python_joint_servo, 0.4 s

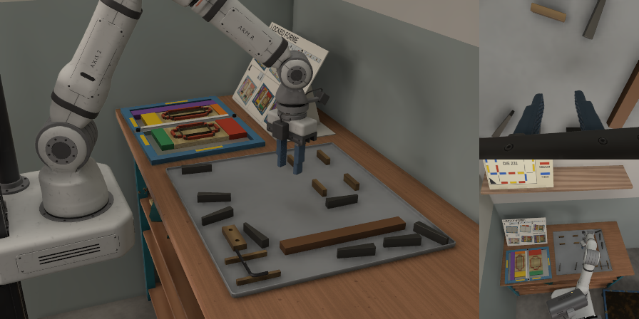R joints 20 22 108 1 50 -39, 520 -165 119, -1 1 -100, 31 -95 -1, 40. Torso joints 447. Base. Camera -35 -1199 692, 35 83 -43, 92 -39 -1
arm.servo_j([0.349, 0.383, 1.893, 0.012, 0.875, -0.673])
arm.gripper.move(0.040)
torso.move(0.447)
base.move(0.000, 0.000, 0.000)

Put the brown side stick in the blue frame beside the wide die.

arm.servo_j([0.493, 0.527, 1.635, 0.002, 0.991, -0.577])
